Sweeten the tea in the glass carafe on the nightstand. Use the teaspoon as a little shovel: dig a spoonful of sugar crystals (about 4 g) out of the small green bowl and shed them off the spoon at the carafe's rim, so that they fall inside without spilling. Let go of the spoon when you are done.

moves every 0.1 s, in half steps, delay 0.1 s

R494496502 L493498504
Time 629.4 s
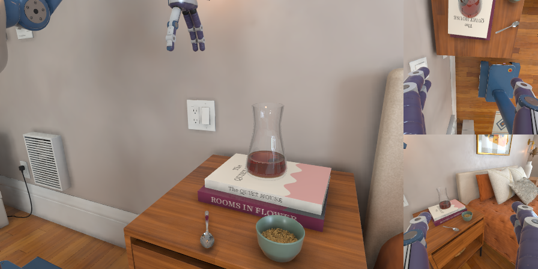C517 R438505306592513538539499408126t500425646i512574647m488574647e350423273 L485492432502600500454501411126t500575645i512426647m488426647e415404475

hold
hold
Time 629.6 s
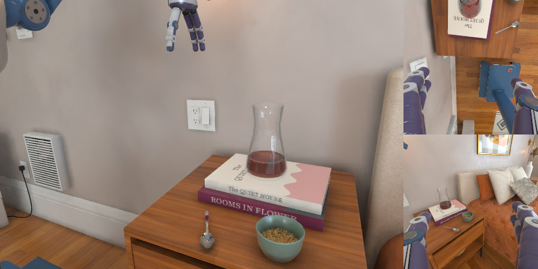C517 R438505306592513538538499408126t500425646i512574647m488574647e351423273 L485491432501600500455501411126t500575645i512426647m488426647e415404475

hold
hold
hold
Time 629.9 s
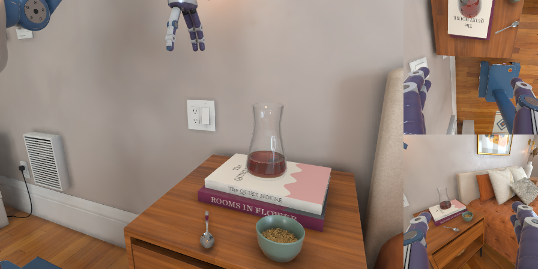C517 R438505306592513538538499408126t500425646i512574647m488574647e350423273 L485491432501600500455501411126t500575645i512426647m488426647e415404475

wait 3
L495500506500500500500t500499500i500501500m500501500
L495500503500508500500t500488500i500512500m500512500
L496500498498518501500i500512500m500512500
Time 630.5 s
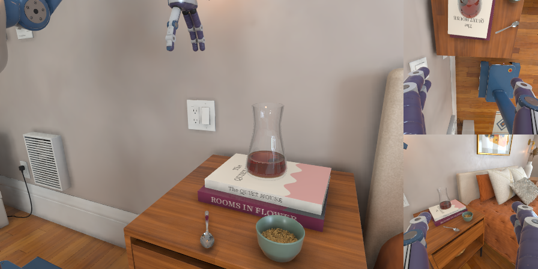C517 R438505306592513538538499408126t500425646i512574647m488574647e350423273 L485491432501600500454501411126t500575645i512426647m488426647e415404475

L497500492498534501500t500489500i500511500m500511500
L498504489498546501500t500493499i500511499m500511499
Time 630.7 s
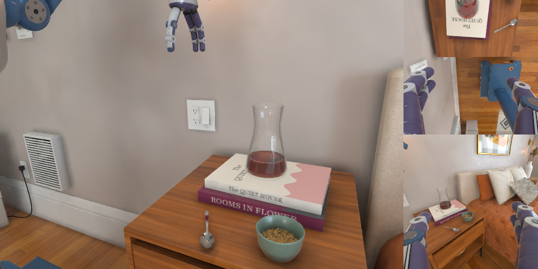C517 R438505306592513538538499408126t500425646i512574647m488574647e350423273 L485492432501600500450500413118t500568646i512433647m488433647e415403474

L499506488498554501500t500494500i500511500m500511500
L500506486498558501500t500494500i500511500m500511500
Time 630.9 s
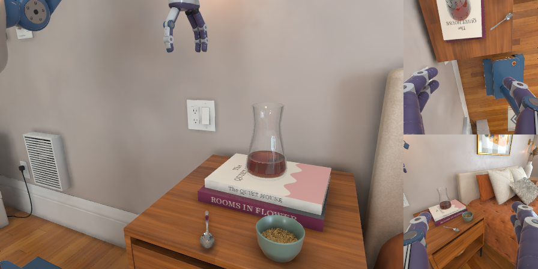C517 R438505306592513538538499408126t500425646i512574647m488574647e350423273 L485492430500600499435500424103t500561646i512441647m488441647e416403472

L500504486498556501500t500494500i500512498m500512498
L502504484498558501500t500493500i500512495m500512495
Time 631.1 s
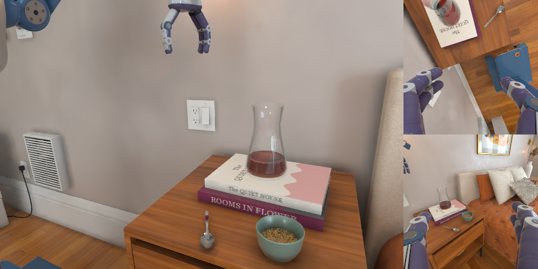C517 R438505306592513538538499408126t500425646i512574647m488574647e350423273 L486493428500600499420499440092t500558646i512448647m488448647e417402469

L502506484497558499500t500492500i500512490m500512490
L500508483497558499500t500491500i500513486m500513486
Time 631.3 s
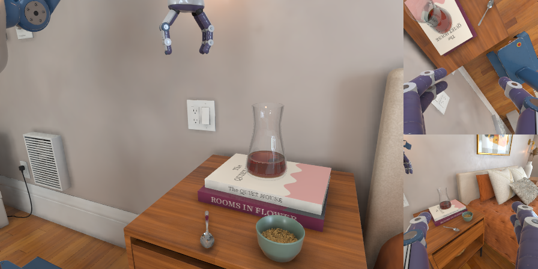C517 R438505306592513538538499408126t500425646i512574647m488574647e350423273 L487494425499600498409498459080t500554646i512456645m488456645e418401465

L500508483497558499500t500491496i500511489m500511489
L502506482496558501500t500491493i500510494m500510494
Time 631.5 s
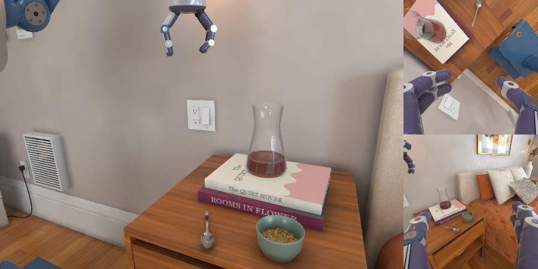C517 R438505306592513538538499408126t500425646i512574647m488574647e350423273 L487495423499600498402498480066t500549646i512465637m488465637e419401462

L502506482494558499500t500491489i500510498m500510498
L502508482496558498500t500488487i500506499m500506499
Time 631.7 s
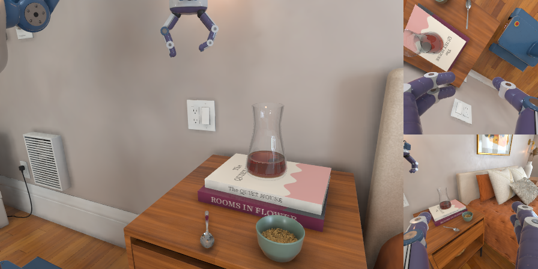C517 R438505306592513538538499408126t500425646i512574647m488574647e350423273 L488496420498600497400498502054t500542642i512471631m488471631e420400459

L502510482498558497500t500489490i500506499m500506499
L502510482496556498500t500492495i500505500m500505500
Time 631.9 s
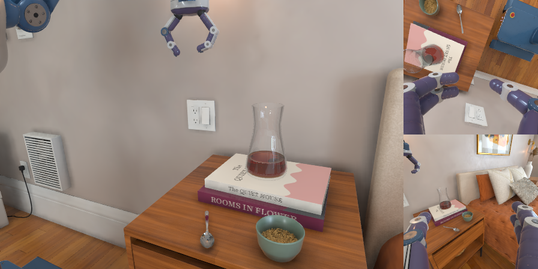C517 R438505306592513538538499408126t500425646i512574647m488574647e350423273 L488496418498600496402499519045t500538637i512475631m488475631e421400456

R495500496 L503508479496556498500t500494499
L503510479496558498500t500495500
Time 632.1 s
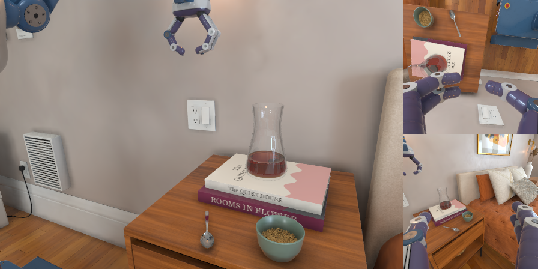C517 R438505306592513538538499408126t500425646i512574647m488574647e350423273 L489498415498600495410500544033t500529629i512479630m488479630e423400453

L503510479495558496500i500500499m500500499
L503510479495558496500t500494498i500502498m500502498
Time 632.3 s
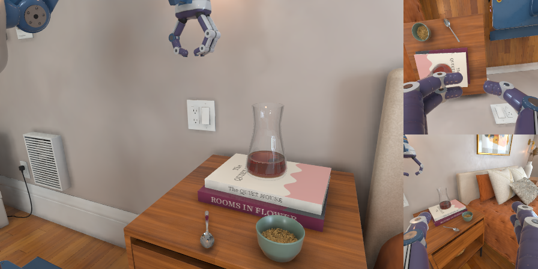C517 R438505306592513538538499408126t500425646i512574647m488574647e351423273 L490499413497600495419501558029t500527630i512481631m488481631e424401450

L501510477497560495500t500495500i500501500m500501500
L501512477497558495500t500497499i500503500m500503500
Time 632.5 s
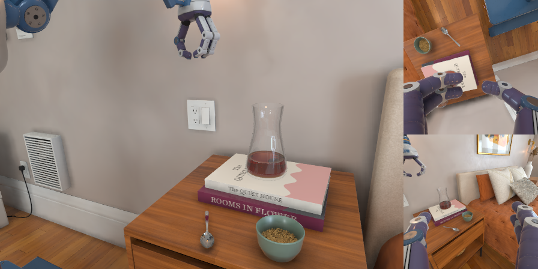C517 R438505305592513538538499408126t500425646i512574647m488574647e351423273 L491501409497600494438503578025t500524629i512481630m488481630e425401447

L501512477497558495500t500494497i500506498m500506498
L501514477497558495500t500499500i500501500m500501500
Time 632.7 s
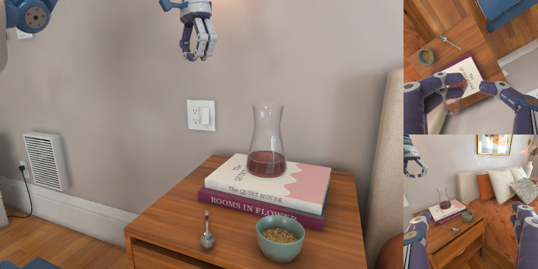C517 R438505305592513538538499408126t500425646i512574647m488574647e351423273 L491502407498600493456505590021t500521629i512482630m488482630e425401444

L501514477497558495500i500498501m500498501
L501514477497558495500t500502502
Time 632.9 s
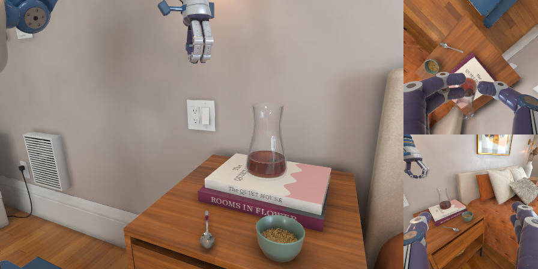C517 R438505305592513538538499408126t500425646i512574647m488574647e351423273 L492504404498600493477506597015t500518627i512485629m488485629e426402440

L500512476496558493500
L502514474496558493500
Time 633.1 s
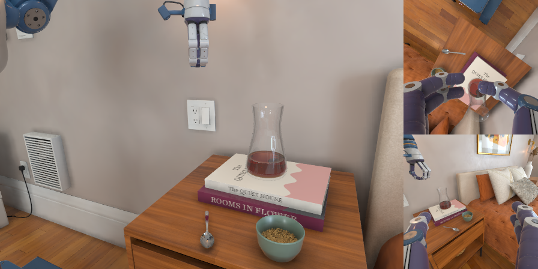C517 R438505305592513538538499408126t500425646i512574647m488574647e351423273 L492505401498600492493507600018t500519629i512483630m488483630e427403437

L502516474496558493500i500499500m500499500
L499516474496558493500
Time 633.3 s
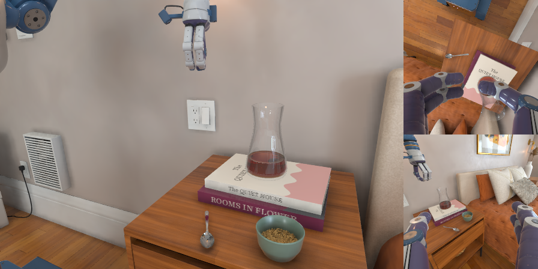C517 R438505305592513538538499408126t500425646i512574647m488574647e351423273 L493507398498600491520509597020t500520629i512482630m488482630e428404434

L499516474497556492500
L499516474497558492500
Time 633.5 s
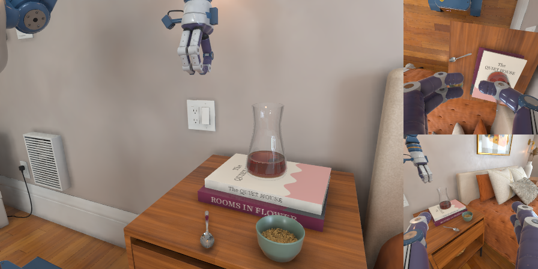C517 R438505305592513538538499408126t500425646i512574647m488574647e351423273 L493509394498599490541510590021t500520629i512482631m488482631e429405431

L499516474497558492500
L496516473497558492500
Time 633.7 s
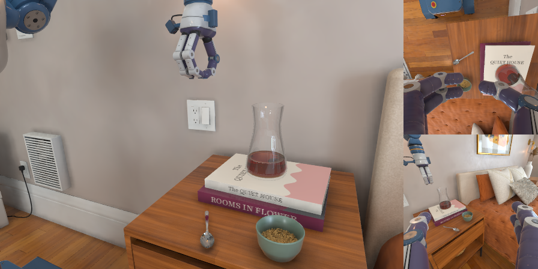C517 R438505305592513538538499408126t500425646i512574647m488574647e351423273 L494511391499599490560509579021t500520629i512482631m488482631e430406428

L496518473497558492500
L498518472496558493500
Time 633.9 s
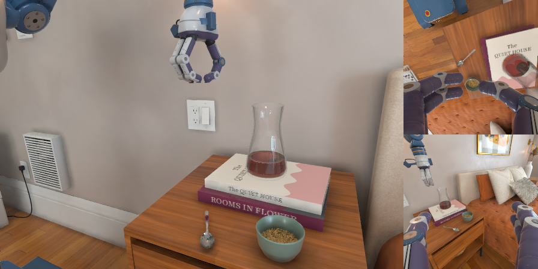C517 R438505305592513538538499408126t500425646i512574647m488574647e351423273 L494513388499599489576508564021t500520629i512482631m488482631e430407425

L498518472497558492500
L496518473496556491500
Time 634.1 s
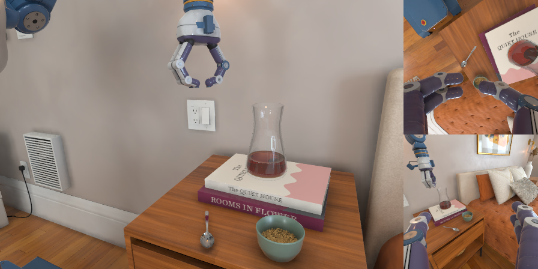C517 R438505305592513538538499408126t500425646i512574647m488574647e351423273 L494515385499599488588506546021t500520629i512482631m488482631e431408422

L495516475497550492500
L494514477497544492500
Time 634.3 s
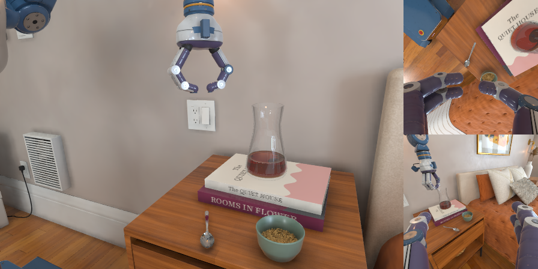C517 R438505305592513538538499408126t500425646i512574647m488574647e351423273 L494518381500599488596504526021t500520629i512482631m488482631e431410419

L494510485497534495500
L496508491498522497500
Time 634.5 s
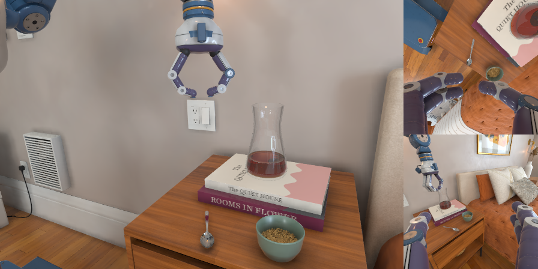C517 R438505305592513538538499408126t500425646i512574647m488574647e351423273 L494519379500599487599502513021t500520629i512482631m488482631e431411416

L498502497499512498500
hold
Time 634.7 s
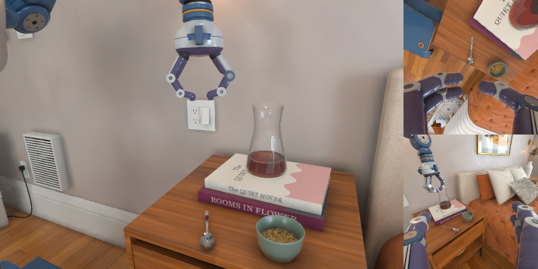C517 R438505305592513538538499408126t500425646i512574647m488574647e351423273 L494521377500599486600500500021t500520629i512482631m488482631e432412415

hold
hold
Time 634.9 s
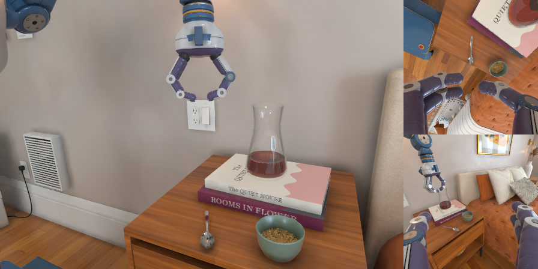C517 R438505305592513538538499408126t500425646i512574647m488574647e351423273 L494521377500599486600500498021t500520629i512482631m488482631e432412415

hold
L495498503
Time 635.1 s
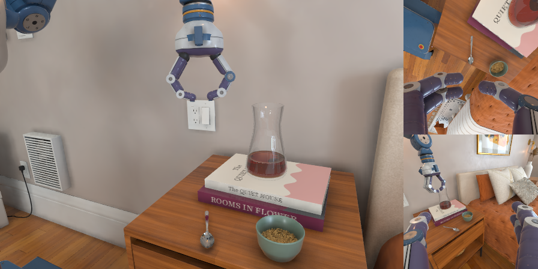C517 R438505305592513538538499408126t500425646i512574647m488574647e351423273 L494521377500599486600500499021t500520629i512482631m488482631e432412415

L493496504
hold
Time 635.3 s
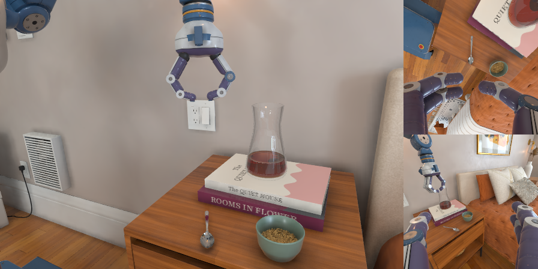C517 R438505305592513538538499408126t500425646i512574647m488574647e351423273 L494521377500599486600500499021t500520629i512482631m488482631e432412415

hold
hold
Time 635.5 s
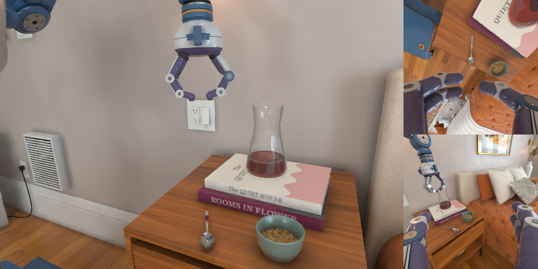C517 R438505305592513538538499408126t500425646i512574647m488574647e351423273 L493520377500599486600500499021t500520629i512482631m488482631e431412416

R494500499 L497500502
R494508499e540512516 L497508502e523546484
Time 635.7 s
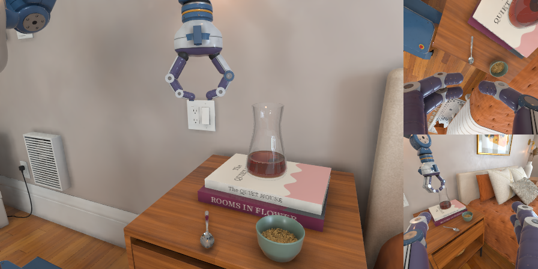C517 R438505305592513538538499408126t500425646i512574647m488574647e351423273 L493520377500599486600500499021t500520629i512482631m488482631e431412416

R494518499e539524515 L497518502e523556484
R493528497e537534516 L498528501e523568484
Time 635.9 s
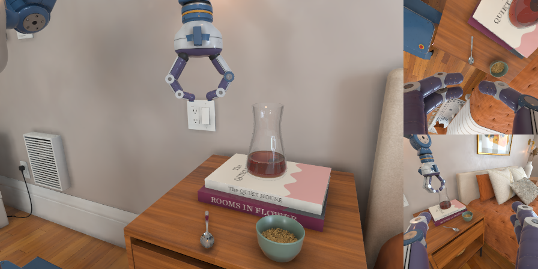C517 R438505306592513538538499408126t500425646i512574647m488574647e351423273 L493521377500599486600500499021t500520629i512482631m488482631e432412416

R493538497e542542515 L498536501e523574484
R496546498e547550516 L496546501e525578483
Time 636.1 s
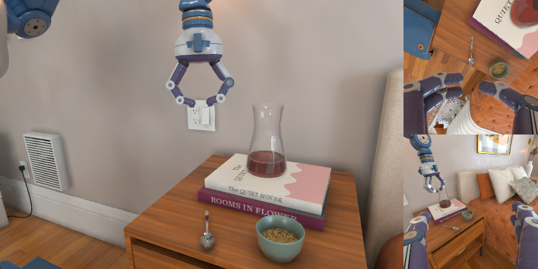C517 R438508306592513538538499408126t500425646i512574647m488574647e351427273 L493524377500599486600500499021t500520629i512482631m488482631e432416416

R496550498e547552516 L497550502e525582483
R494546499e543550517 L497546502e523580484
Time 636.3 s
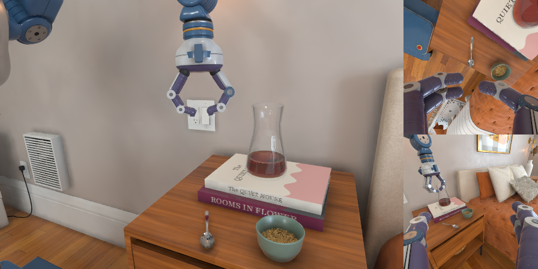C517 R438514306592513538538499408126t500425646i512574647m488574647e352431273 L493530377500599486600500499021t500520629i512482631m488482631e432420415

R494542499e539548515 L497540502e522576485
R494540499e537546516 L497538502e522576485
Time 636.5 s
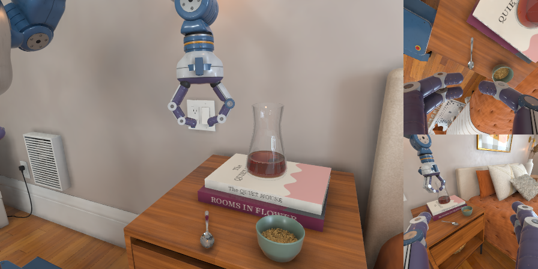C517 R438520305592513538538499408126t500425646i512574647m488574647e352436273 L494535377500599486600500499021t500520629i512482631m488482631e432425415

R494540499e537546516 L497540502e522576485
R494538499e535546515 L497540502e522576485
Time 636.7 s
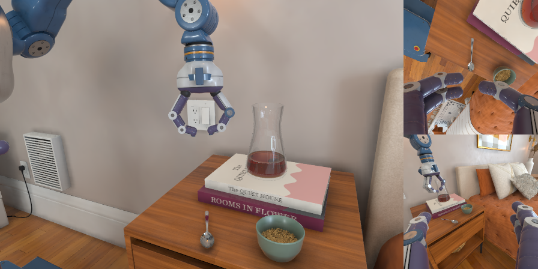C517 R438523306592513538538499408126t500425646i512574647m488574647e353441273 L494538377500599486600500499021t500520629i512482631m488482631e432430415

R496538498e535546515 L497538502e522574485
R494538499e533546514 L497538502e520574487
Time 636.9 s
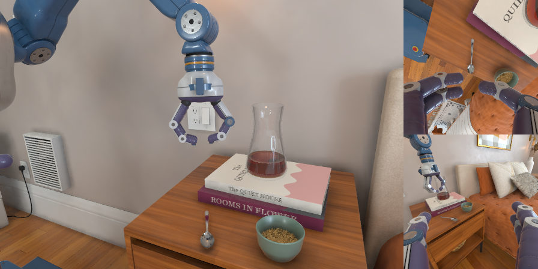C517 R438528306592513538538499408126t500425646i512574647m488574647e353445273 L494543377500599486600500499021t500520629i512482631m488482631e432434415

R494540499e536548514 L497540502e522576485
R496542498e536548514 L497540502e522576485
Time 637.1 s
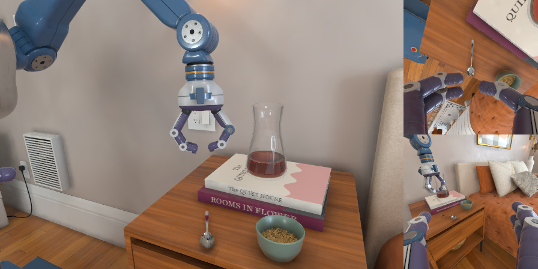C517 R438533306592513538538499408126t500425646i512574647m488574647e353450273 L493549377500599486600500499021t500520629i512482631m488482631e432439415

R496542498e536550514 L497542502e522576485
R494542499e533548514 L498542501e522576485
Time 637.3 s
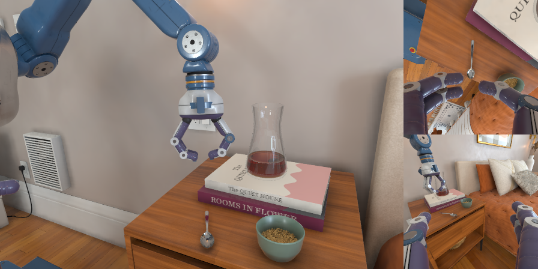C517 R438538306592513538538499408126t500425646i512574647m488574647e353454273 L493553377500599486600500499021t500520629i512482631m488482631e432444415

R494540499e533546514 L497538499e522574485
R494538499e533546514 L496536501e520572487
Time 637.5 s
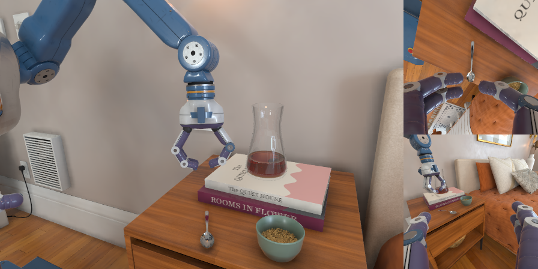C517 R438542306592513538538499408126t500425646i512574647m488574647e353459273 L494558377500599486600500499021t500520629i512482631m488482631e432448415

R494538499e533546514 L497538502e520574487
R494538499e533546514 L497540502e520574487
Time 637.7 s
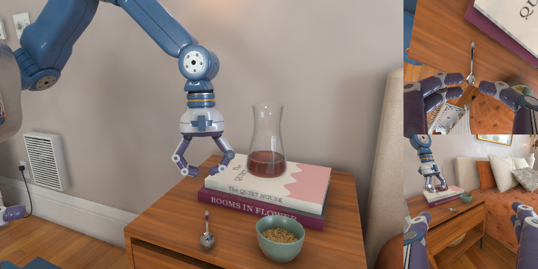C517 R438547306592513538538499408126t500425646i512574647m488574647e353463273 L493562377500599486600500499021t500520629i512482631m488482631e432453415

R496538498e533546514 L498538501e520572487
R496538498e533546514 L497536502e520572487
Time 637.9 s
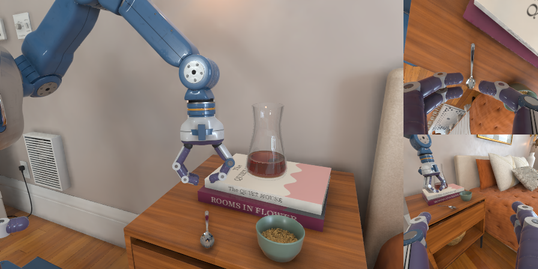C517 R438551306592513538538499408126t500425646i512574647m488574647e353468273 L493567377500599486600500499021t500520629i512482631m488482631e432457415

R494536499e531544513 L497534502e518570488
R494528499e525538512 L497528502e517566489
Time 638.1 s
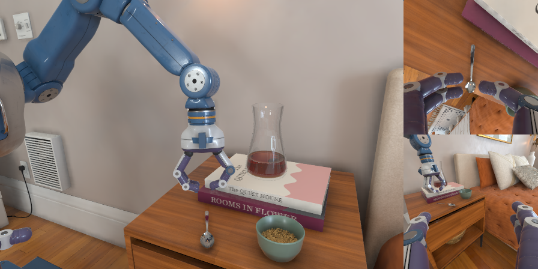C517 R438556305592513538538499408126t500425646i512574647m488574647e353472273 L493571377500599486600500499021t500520629i512482631m488482631e432462415

R496518498e523528513 L498518501e517558489
Re528518513
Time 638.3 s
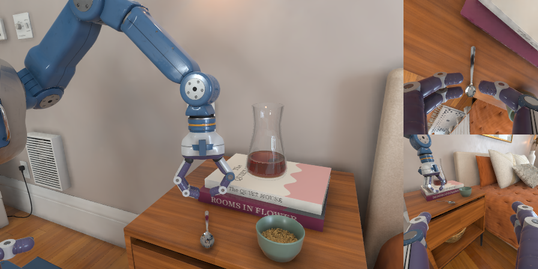C517 R438559305592513538538499408126t500425646i512574647m488574647e352476273 L493574377500599486600500499021t500520629i512482631m488482631e432465415

hold
L497498502
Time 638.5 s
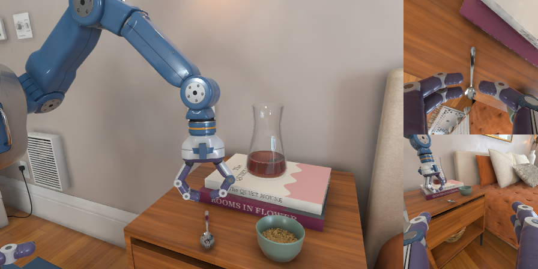C517 R438560305592513538538499408126t500425646i512574647m488574647e351477273 L494575377500599486600500499021t500520629i512482631m488482631e432467415

hold
hold
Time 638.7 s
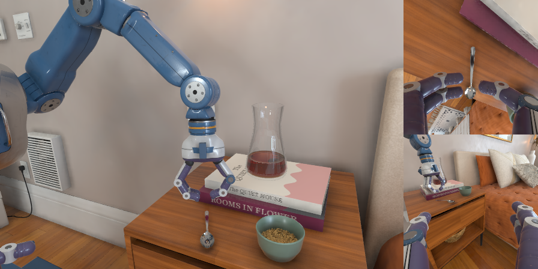C517 R438560305592513538538499408126t500425646i512574647m488574647e351477273 L494575377500599486600500499021t500520629i512482631m488482631e432467415

L499514506
L498530508
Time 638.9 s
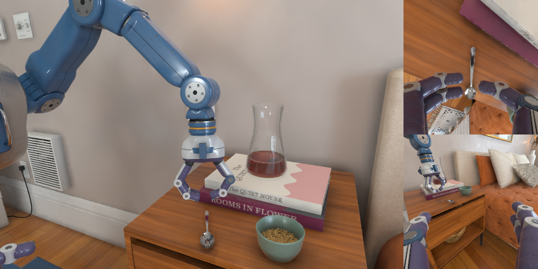C517 R438560305592513538538499408126t500425646i512574647m488574647e351477273 L494576377500599486600500499021t500520629i512482631m488482631e432467415

R496500501 L500548510
L500558510501498497500
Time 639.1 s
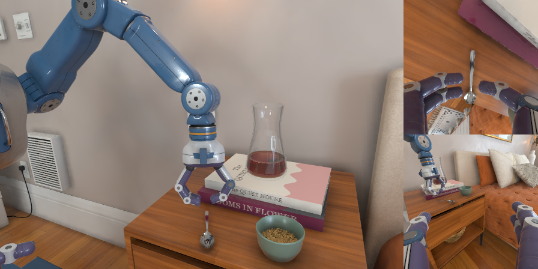C517 R438560305592513538538499408126t500425646i512574647m488574647e351477273 L494580378500599486600500499021t500520629i512482631m488482631e433469415

L500552507
L498540504
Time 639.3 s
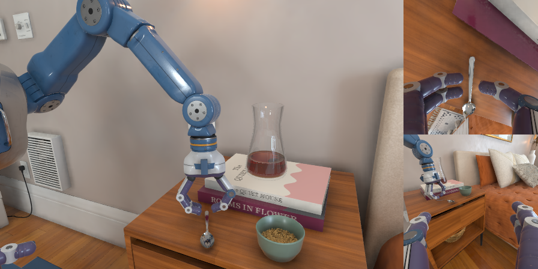C517 R438560306592513538538499408126t500425646i512574647m488574647e352477274 L494587379500599486600500500021t500520629i512482631m488481631e436472415

L497522502
L497512502
